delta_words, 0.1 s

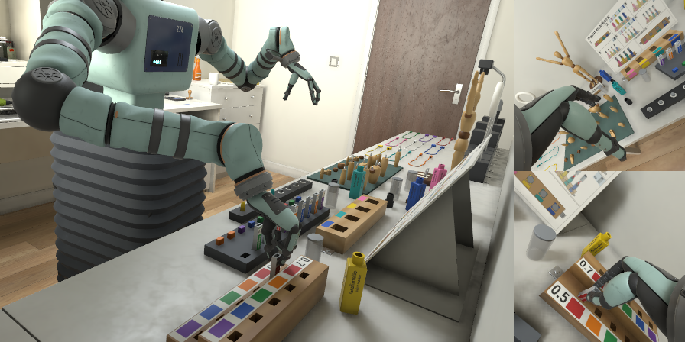R 68 325 576, 1 100 0, 84 -1 -55, 2, tips 13 28 105, 13 47 106, 5 38 53. L 151 130 1238, 0 100 0, -91 0 40, 81, tips 13 10 103, 18 -89 104, 3 -90 105. Base. Camera 396, 3 29 96, 100 -10 0

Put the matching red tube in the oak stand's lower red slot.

R right 0 open 2t501498500i500502500m500500500 L right 0 tipaway 0t500500500m500500500 B500500500
